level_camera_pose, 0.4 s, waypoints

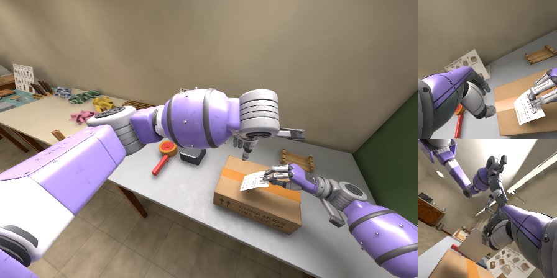R 205 424 273, -78 53 33, -48 -85 20, 0, tips 15 41 123, 23 54 125, 6 53 124, -10 43 55. L 113 325 312, 0 100 0, -13 0 -99, 35, tips 15 -22 124, 21 -72 125, 4 -72 125, -12 -73 122. Base. Head 7 41. Camera 1432, 0 66 75, 100 0 0
R551606318422553533452415520000t500500500i500500500m500500500r500500500 L528581328500600500487500401035t500500500i500500500m500500500r500500500 B500500500 E500500

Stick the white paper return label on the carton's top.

R551608318421553531451415520000t500504499i500498499m500497499 L531589327500600500487500401036m500501500
